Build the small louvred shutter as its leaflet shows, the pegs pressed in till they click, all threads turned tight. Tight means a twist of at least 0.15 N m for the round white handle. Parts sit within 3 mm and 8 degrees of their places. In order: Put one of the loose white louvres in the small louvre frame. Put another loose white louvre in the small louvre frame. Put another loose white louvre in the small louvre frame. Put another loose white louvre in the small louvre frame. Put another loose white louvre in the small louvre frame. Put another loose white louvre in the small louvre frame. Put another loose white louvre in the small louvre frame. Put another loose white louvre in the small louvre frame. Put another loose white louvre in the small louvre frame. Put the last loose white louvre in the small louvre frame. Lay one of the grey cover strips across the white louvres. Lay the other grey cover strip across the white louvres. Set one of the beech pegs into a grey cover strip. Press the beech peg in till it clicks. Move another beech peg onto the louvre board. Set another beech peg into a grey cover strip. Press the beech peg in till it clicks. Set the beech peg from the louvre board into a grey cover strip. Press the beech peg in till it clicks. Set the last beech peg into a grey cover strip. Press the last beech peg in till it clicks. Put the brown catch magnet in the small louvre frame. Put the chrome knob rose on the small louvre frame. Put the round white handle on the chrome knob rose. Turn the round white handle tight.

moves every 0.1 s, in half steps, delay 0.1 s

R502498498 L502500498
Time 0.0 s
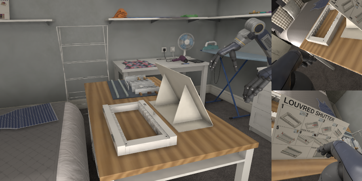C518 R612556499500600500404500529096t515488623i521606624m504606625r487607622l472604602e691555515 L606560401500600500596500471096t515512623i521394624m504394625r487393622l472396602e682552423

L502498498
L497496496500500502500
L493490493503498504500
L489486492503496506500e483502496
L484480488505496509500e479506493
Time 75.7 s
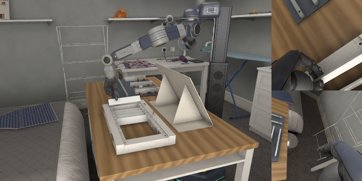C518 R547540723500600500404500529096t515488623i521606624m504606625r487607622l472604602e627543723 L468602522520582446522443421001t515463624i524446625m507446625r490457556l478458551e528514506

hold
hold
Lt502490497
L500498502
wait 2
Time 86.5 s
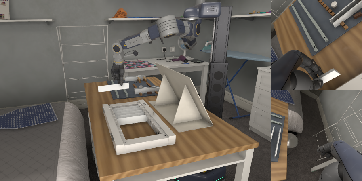C518 R547540723500600500404500529096t515488623i521606624m504606625r487607622l472604602e627544723 L475586539507595469524469408001t514461625i524446626m506444625r490457556l478458551e539503496

L524504373488500498500e539498478
L539508379488500498500e545496477
L552510383488498498500e553496476
L565512390488498498500e557494478
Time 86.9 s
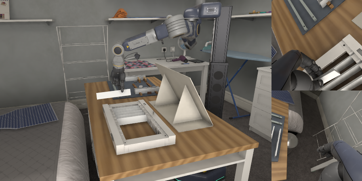C518 R547540723500600500404500529096t515488623i521606624m504606625r487607622l472604602e627544723 L479587511508592461523460411001t514461625i524446626m506444625r490457556l478458551e548503491

L571514393488500498500e564496479
L576514396490500499500e564500481
L579516400490498499500e562498485
L579516400490498497500e559500489
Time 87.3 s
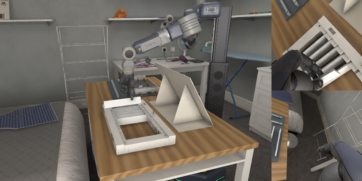C518 R547540723500600500404500529096t515488623i521606624m504606625r487607622l472604602e626544723 L494590486509588454523453415001t514461625i524446626m506444625r490457556l478458551e562502486

L572520399490500497500e549508493
L562534400490500497500m500507496e534522495
L543542417492500497500e514530498
L520544441492500499500
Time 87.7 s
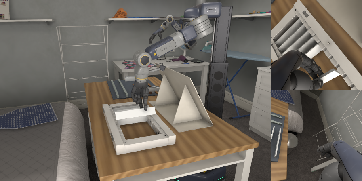C518 R547540723500600500404500529096t515488623i521606624m504606625r487607622l472604602e626544723 L510595463511584447523446419001t514461625i524446626m506444625r490457556l478458551e573505484

L503534467494500499500
L499514490
hold
hold
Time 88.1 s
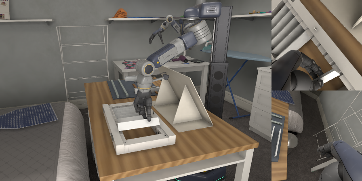C518 R546540722500600500404500529096t515488623i521606624m504606625r487607622l472604602e626544723 L512603454512582444522443421001t515461625i524446626m506444625r490457556l478458551e572510484

hold
hold
hold
L502498502
hold
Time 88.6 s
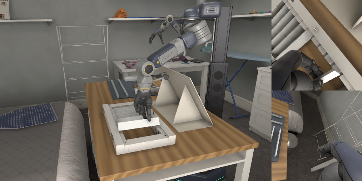C518 R547540722500600500404500529096t515488623i521606624m504606625r487607622l472604602e626544723 L512602454512582444522443421001t515461625i524446626m506444625r490457556l478458551e572510484

hold
L504496501501496506500
L504496499499492510500
L506500499499492508500
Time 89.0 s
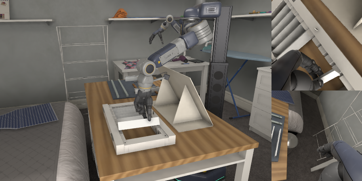C518 R546540723500600500404500529096t515488623i521606624m504606625r487607622l472604602e626544723 L512602454511582444526443422001t515461625i524446626m506444625r490457556l478458551e573510484

L506504497501496506500
L504508497
L503510495
L505508495
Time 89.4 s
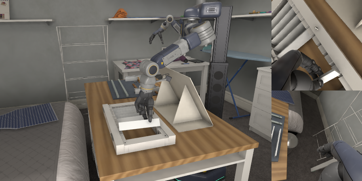C518 R547540723500600500404500529096t515488623i521606624m504606625r487607622l472604602e626544723 L513603454510583445530445422001t515461625i524446626m506444625r490457556l478458551e576511484

L508504497
L508504497500498498500
L504506497
L502506498502496498500
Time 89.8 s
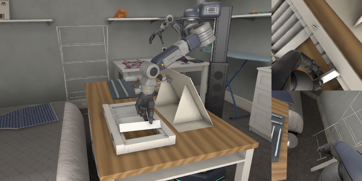C518 R547540723500600500404500529096t515488623i521606624m504606625r487607622l472604602e626544723 L514605453511583445530444423001t514461625i524446626m506445625r490457556l478458551e576512484

L502504498
L502504498500500498500
L504504497500502498500
L505508493
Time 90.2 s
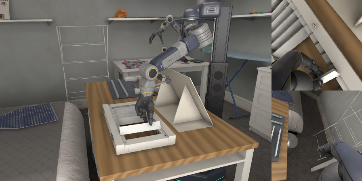C518 R547540723500600500404500529096t515488623i521606624m504606625r487607622l472604602e626544723 L514606452513583445530444423001t514461625i524446626m506444625r490457556l478458551e574513484

L505514491500500498500
L503510493
L504502497t503488496i498506498
hold
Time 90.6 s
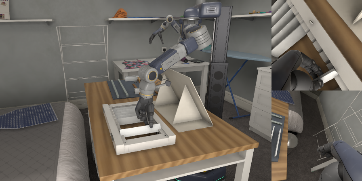C518 R546540722500600500404500529096t515488623i521606624m504606625r487607622l472604602e626544723 L514609451514583445529444422001t515461625i524446626m506444625r490457556l478458551e573515484

hold
L503504495
L505512491e492504501
L506518489
L506518489
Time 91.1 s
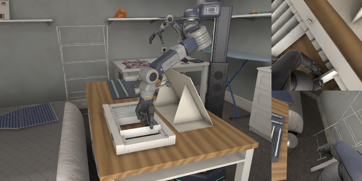C518 R547540723500600500404500529096t515488623i521606624m504606625r487607622l472604602e626544723 L514610450514583445529444422001t515461625i523446626m506444625r490457556l478458551e572516484

L505516491
L505512491
hold
hold
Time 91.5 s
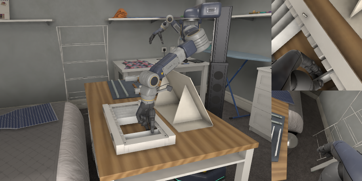C518 R547540722500600500404500529096t515488623i521606624m504606625r487607622l472604602e626544723 L515614447514583445529444423001t515461625i523446626m506444625r490457556l478458551e571519485

hold
Lt501494498i500503499m500503498
Lt500499500i500501500m500501500
Lt500501500i500498500m500499500
Lt500502500i500497500m500497500
Lt500503500i500496500m500496500
Lt501505500i500494500m500495500r500501502l500501501
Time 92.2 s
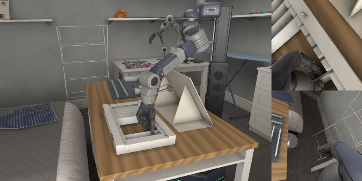C518 R547540723500600500404500529096t515488623i521606624m504606625r487607622l472604602e626544723 L515614447514583445529444423006t514464625i524443626m507442625r490457556l478458551e571519485

Li500496500m500498500r500503503l501503503
Lm500499500r500502506l501502505
Lt500500499r500501504
Lr500500503l500500502
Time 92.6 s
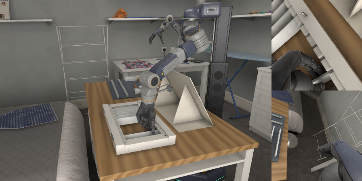C518 R547540723500600500404500529096t515488623i521606624m504606625r487607622l472604602e626544723 L515614447514583445529444423014t515468625i524438626m507439625r490460561l479461555e571519485

L499484510r500500502l500500502
L496460525r500500502
L493430535502500500500r500500502l500500502e517446493
L490402542504500501500r500500502e519432493
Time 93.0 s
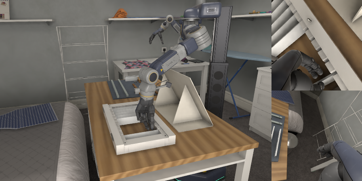C518 R546540722500600500404500529096t515488623i521606624m504606625r487607622l472604602e626544723 L514606452513583446529444422014t515467624i524438626m507439625r490460564l478461557e573513484

L479406562508500501500r500500502l501500502e510438499
L467440592510502501500e492458501
L456466615510502503500e480470503
L453474620508500503500e472478504
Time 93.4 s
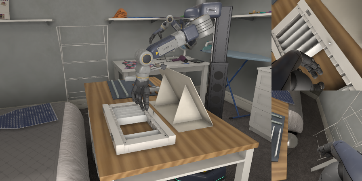C518 R547540723500600500404500529096t515488623i521606624m504606625r487607622l472604602e626544723 L508592468512586450528449419014t515468624i524438626m507439625r490460566l479461559e574503484

L453476620508502501500e462484505
L455476620508502501500e457484508
L455474620508500503500e453486511
L455474622510502503500e447490514
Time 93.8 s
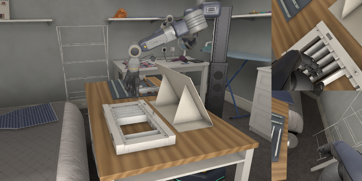C518 R547540723500600500404500529096t515488623i521606624m504606625r487607622l472604602e626544723 L497586495511589455528454416014t515468624i524438626m507439625r490460566l479461559e567498485

L455476622510502503500e442494516
L455476620508502503500e436494521
L457478619508502503500e435494526
L459478621510502503500e434498530
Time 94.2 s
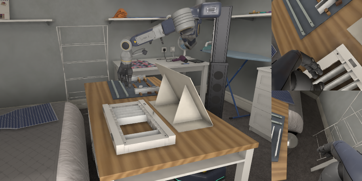C518 R547540723500600500404500529096t515488623i521606624m504606625r487607622l472604602e626544723 L487581522509592461528460413014t515468624i524438626m507439625r490460566l479461559e554496489

L463480624510502503500e430498536
L470484626510500503500e431502540
L476488627510500503500e434504544
L482494628508502503500e436504548
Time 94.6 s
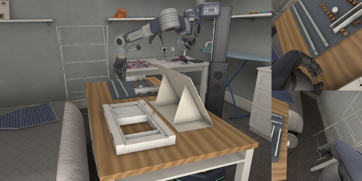C518 R547540723500600500404500529096t515488623i521606624m504606625r487607622l472604602e626544723 L479578551507594468527467410014t515468624i524438626m507439625r490460566l479461559e539495497

L490498629508502503500e437504554
L498502630510502503500e440510557
L506506628510502503500e444510561
L512510628510502503500e447514564
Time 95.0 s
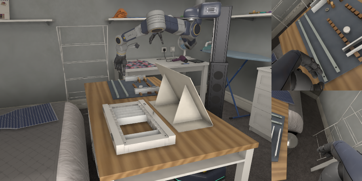C518 R547540723500600500404500529096t515488623i521606624m504606625r487607622l472604602e627544723 L477578580506596474526474407014t515468624i524438626m507439625r490460566l479461559e525496509

L521514628510502503500e451510568
L526518626510502503500e454512573
L534522622510502503500e457514581
L538526622510500503500e462512586
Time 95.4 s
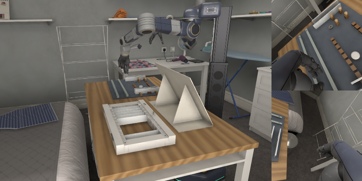C518 R547540723500600500404500529096t515488623i521606624m504606625r487607622l472604602e627544723 L482582609504598481525480405014t515468624i524438626m507439625r490460566l479461559e514499524

L542526621508500503500
L541526619508502503500
L541528619510502503500e480522598
L543528619510502503500e487522605
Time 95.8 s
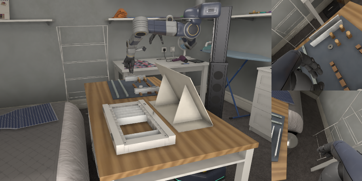C518 R547540723500600500404500529096t515488623i521606624m504606625r487607622l472604602e627544723 L491588637503599487524487404014t515468624i524438626m507439625r490460566l479461559e507502544

L541526619510502503500e495526606
L541528617508502503500e503530607
Re496500501 L541528617509502505500e513536605
L541526619511500505500e523540602
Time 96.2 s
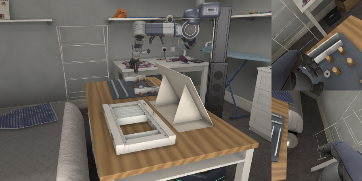C518 R547541723500600500404500529096t515488623i521606624m504606625r487607622l472604602e627544723 L500595664502600493523493403014t515468624i524438626m507439625r490460566l479461559e506507568

L538524610510500503500e530538595
L531520590508500501500e532534580
L519512560506500501500
L507504523
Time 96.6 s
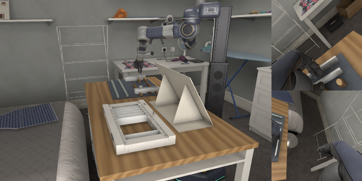C518 R547541723500600500404500529096t515488623i521606624m504606625r487607622l472604602e626544723 L508600687501600499523499403014t515468624i524438626m507439625r490460566l479461559e512515589

hold
hold
hold
hold
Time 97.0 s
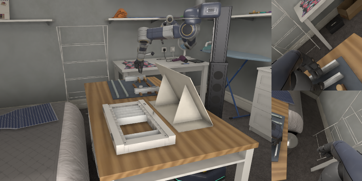C518 R547540723500600500404500529096t515488623i521606624m504606625r487607622l472604602e626544723 L508600689500600500523500403014t515468624i524438626m507439625r490460566l479461559e513517591

hold
hold
L501498496
hold
hold
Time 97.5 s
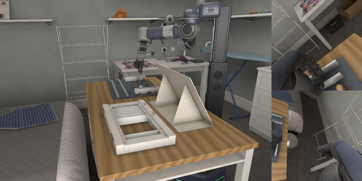C518 R547541723500600500404500529096t515488623i521606624m504606625r487607622l472604602e626544723 L508600689500600500523500403014t515468624i524438626m507439625r490460566l479461559e513517591

hold
L502516498
L502534498
L502540498
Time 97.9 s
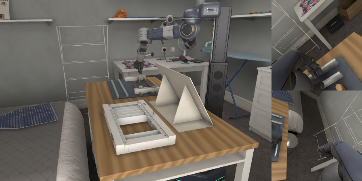C518 R547540723500600500404500529096t515488623i521606624m504606625r487607622l472604602e626544723 L508603689500600500523500403014t515468624i524438626m507439625r490460566l479461559e514518591

L502538498500500502500
L501530496
L501520496
L502508498
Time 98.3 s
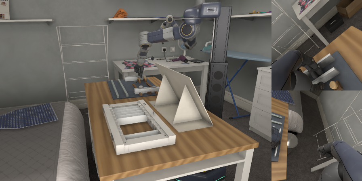C518 R547541723500600500404500529096t515488623i521606624m504606625r487607622l472604602e626544723 L508611689500600500522500403014t515468624i524438626m507439625r490460566l479461559e516525593

L502502498
L502498498500500500500
L502498498
Le503496504
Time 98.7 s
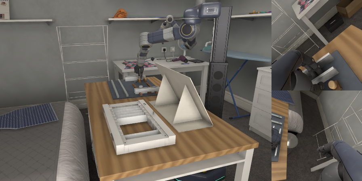C518 R547540723500600500404500529096t515488623i521606624m504606625r487607622l472604602e626544723 L508612689500600500522500403014t515468624i524438626m507439625r490460566l479461559e516525593

hold
hold
Lt500497500i500506499m500504500
L502498498t500496500i500507499m500505500
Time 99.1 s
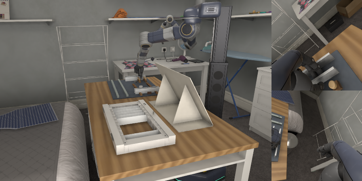C518 R547541723500600500404500529096t515488623i521606624m504606625r487607622l472604602e626544723 L508612689500600500522500403013t515467624i524439626m507439625r490460566l479461559e516524593

L502498500m500505500
L502498500t500497500i500505500m500505500
Lt500497500i500504500m500505500
L502498498t500501500i500501500m500503500
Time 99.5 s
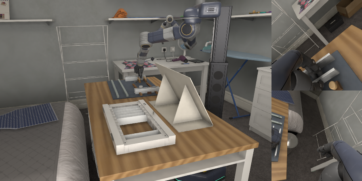C518 R547541723500600500404500529096t515488623i521606624m504606625r487607622l472604602e626544723 L508612689500600500522500403004t515464624i524446626m507445626r490460566l479461559e516525594

Lt501495499i499501499m499501499
Lt501490497i499503499m499502498r500500497l500500498
Lt501487496i499504498m499503497
L502494498t501489496i499505498m500505497r500500497l501500497
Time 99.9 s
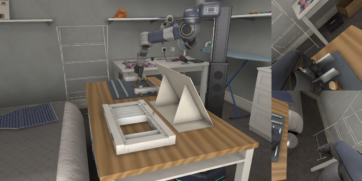C518 R547541723500600500404500529096t515488623i521606624m504606625r487607622l472604602e626544723 L508612689500600500522500403002t515463624i524446626m506445625r490460564l479461558e516525594

L502464498i499507498m500506498r500500497
L501432494r500500497l501499498
L494416471498500500500r500500497l500500498e473440469
L487416441496500499500m499506497r500500497l500500498e468434448
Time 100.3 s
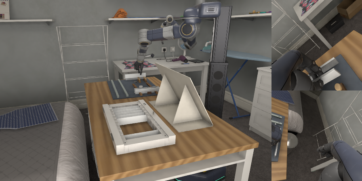C518 R547541723500600500404500529096t515488623i521606624m504606625r487607622l472604602e626544723 L508602688500600500522500403001t515463624i524447626m506446626r490460561l479460555e514520592

L480446406493500497500e468446418
L474480378492500497500t501489497i498505498r500499498l500499498e470466405
L471500367490500497500e480480400
L469502367490500497500e487486397
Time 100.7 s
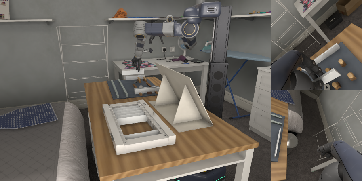C518 R547541723500600500404500529096t515488623i521606624m504606625r487607622l472604602e626544723 L502593666501600495523495403001t515463624i524447626m506446625r490460558l479460553e507507575

L469500369490500497500r500499499l500499499e495484398
L471500367490500497500e503490396
L471500367490498497500e511490397
L471500369490498497500r499499499l500499499e518496402
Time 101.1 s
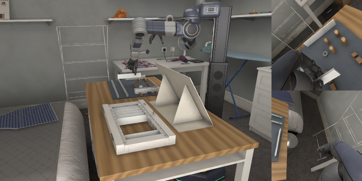C518 R547541723500600500404500529096t515488623i521606624m504606625r487607622l472604602e626544723 L494593634502599487523487404001t515463624i523447626m506446625r490459557l478459552e507503546

L471500369490500497500e525496407
L471500369490500497500e532496411
L471500369488500498500e538502412
L471498371490500497500e541502419
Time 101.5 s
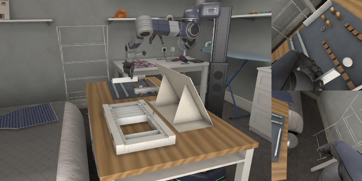C518 R547540723500600500404500529096t515488623i521606624m504606625r487607622l472604602e626544723 L488593608503598480523480405001t515463624i523447626m506446625r490458556l478458551e511502530

L475502368490500497500e544500427
L479502368490500497500e545502435
L485500369490500497500e548498441
L491498368490498497500e551496444
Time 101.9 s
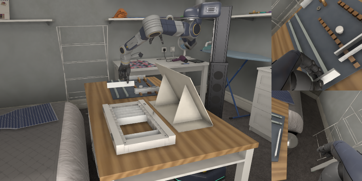C518 R547540723500600500404500529096t515488623i521606624m504606625r487607622l472604602e626544723 L482593579505596473523472407001t515463624i523447626m506446625r490458556l478458551e521502512

L499498367488498498500e553498448
L505500368488500498500e556494452
L513500369490500497500e555494458
L520500370490500497500e557490461
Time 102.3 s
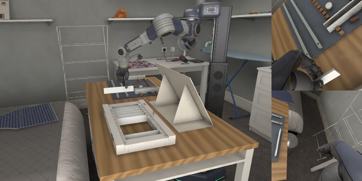C518 R547540723500600500404500529096t515488623i521606624m504606625r487607622l472604602e626544723 L482593549507593465523465409001t515463624i523447626m506446625r490458556l478458551e534501500

L528500371490500497500e558492465
L536500372490498497500e564490467
L545500374490498499500e564490471
L549500378490500497500e565492474
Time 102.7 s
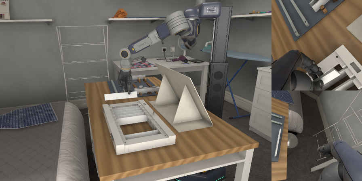C518 R547540723500600500404500529096t515488623i521606624m504606625r487607622l472604602e626544723 L489593520509591458523458413001t515463624i523447626m506446625r490458556l478458551e548499491

L551500379490500497500e562496479
L556500381490498497500e560494483
L556500381490498497500e557494488
L553502379490500497500e551500491
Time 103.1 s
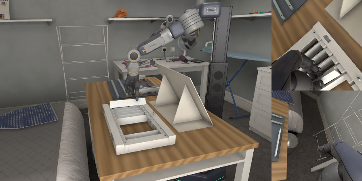C518 R547540723500600500404500529096t515488623i521606624m504606625r487607622l472604602e626544723 L500593492510587452523451416001t515463624i523447626m506446625r490458556l478458551e562498486

L550514384490500497500e539512492
L541528391490500497500e523522495
L525538418492500499500
L509540450494500499500
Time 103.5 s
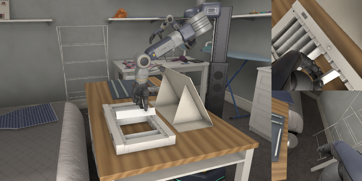C518 R547540723500600500404500529096t515488623i521606624m504606625r487607622l472604602e626544723 L509597467512583446523445420001t515463624i523447626m506446625r490458556l478458551e571501484

L501524480
L499506496
hold
hold
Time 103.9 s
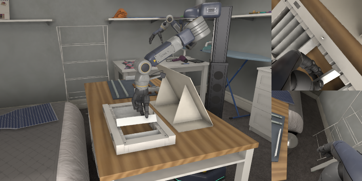C518 R546540723500600500404500529096t515488623i521606624m504606625r487607622l472604602e626544723 L510602462512582444522443421001t515463624i523447626m506446625r490458556l478458551e570506484

hold
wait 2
L502498502
hold
L502498502t500490496i499506497r500499499
